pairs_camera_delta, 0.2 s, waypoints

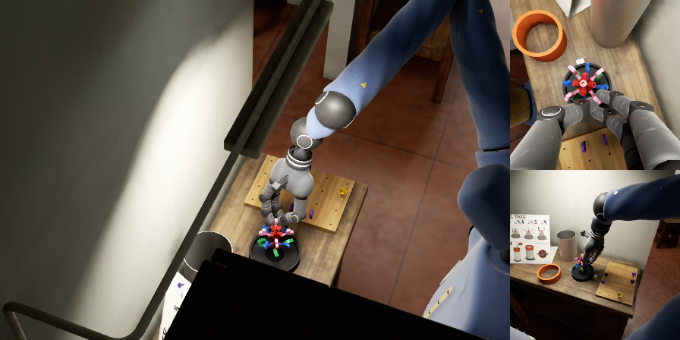R 60 121 1913, -22 77 59, -75 -53 40, 0, tips 0 -5 174, 15 10 178, -15 2 175. Camera 1655, 2 -63 -78

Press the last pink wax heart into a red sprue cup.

position x=+0 y=+6 z=+1 rotation rx=+0.0 ry=-0.1 rz=-0.5 grip=+1 thumb thumb_x=+0 thumb_y=+22 thumb_z=-13 index index_x=+0 index_y=-22 index_z=-10 middle middle_x=+0 middle_y=-13 middle_z=-8
